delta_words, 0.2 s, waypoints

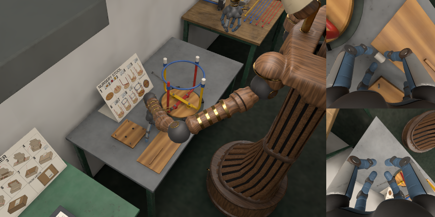R 482 1190 1808, 0 100 0, -57 0 -82, 40, tips 0 -30 179, 30 0 179, 0 30 179, -30 0 179. L -14 1541 1187, 20 98 3, 79 -14 -59, 35, tips 0 27 179, 44 0 179, 0 -27 179, -136 0 164. Base. Camera 1579, 1 75 66, 100 -1 0

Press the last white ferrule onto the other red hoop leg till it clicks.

R right 0 open 1t500500500i500500500m500500500r500500500 L left 1 down 2 close 1t500500500i500500500m500500500r496500496 B500500500
